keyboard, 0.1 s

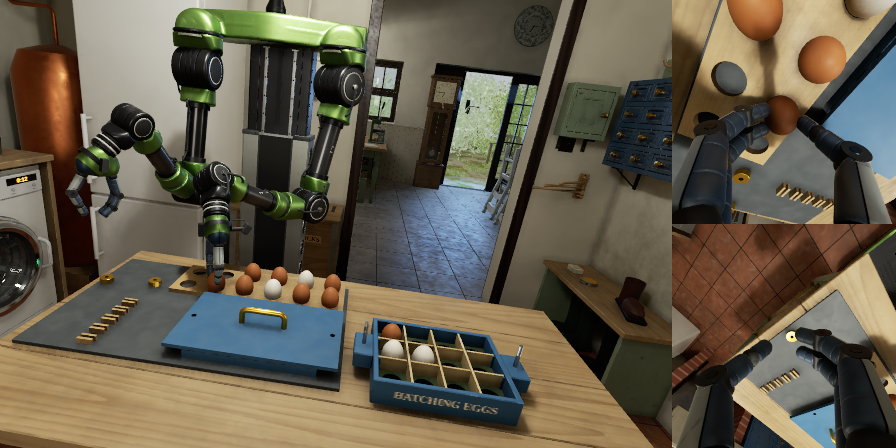R -555 322 868, -9 99 -11, 64 14 76, 25, tips 0 -22 145, 12 20 146, -12 20 146. L -247 443 831, 3 100 -6, 41 -7 -91, 28, tips 0 22 146, 12 -23 147, -12 -23 147. Base. Camera 501, 4 32 95, 99 -12 0

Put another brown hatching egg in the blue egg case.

L> r6 x16
